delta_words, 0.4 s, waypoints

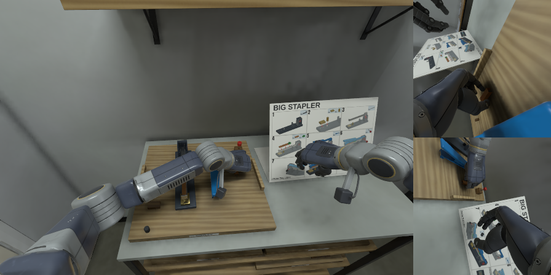R 325 458 371, 30 91 29, -70 0 72, 29, tips 15 25 124, 24 69 126, 6 68 125, -10 41 66, -21 39 60. L 114 570 460, -4 85 52, -100 0 -7, 13, tips 15 -27 124, 15 -66 125, 6 -44 74, -10 -40 66, -22 -39 60. Base. Camera 610, 0 66 75, 100 0 0

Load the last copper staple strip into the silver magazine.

R right 0t500499500i500500500m500500500r500500500l499500499 L right 0 tipaway 0 close 8t500495500i500503500m500500501r500500501l500500500
